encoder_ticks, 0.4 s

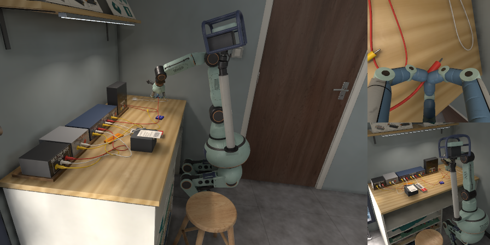R joints -2 -7 110 -40 61 158, 435 -126 99, 16 -55 -82, -75 -61 26, 1, tips 0 -10 133, 5 3 130, -8 6 133. Torso joints 18. Base. Camera 155 1435 569, 4 -92 -39, -99 -7 7
2024,1968,3297,1589,2738,3849,1,0,-10,133,5,3,130,-8,6,133,18,0,0,2048

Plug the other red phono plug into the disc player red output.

1915,1956,3178,1590,2836,3785,0,0,3,124,-8,-4,119,9,-5,117,18,0,0,2048
